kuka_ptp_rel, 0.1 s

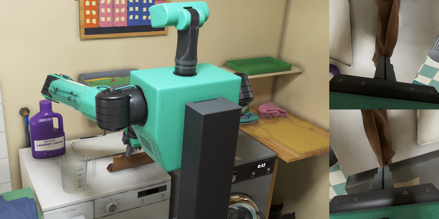R joints 53 40 -85 122 38 -86 -7, 469 -126 108, 32 1 -95, 95 -1 32, 2. L joints 85 14 -119 113 54 -74 21, 467 12 107, 33 6 -94, -94 3 -33, 1. Torso joints 802. Base. Camera -1005 691 991, 80 -47 -38, -49 -87 5

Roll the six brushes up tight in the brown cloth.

R: PTP_REL {A1 0.28, A2 -0.10, A3 0.04, A4 0.39, A5 -0.03, A6 -0.68, A7 0.18}
R: GRIP(4.5)
L: PTP_REL {A1 0.30, A2 0.09, A3 0.08, A4 0.62, A5 -0.50, A6 -0.46, A7 0.51}
L: GRIP(3.5)
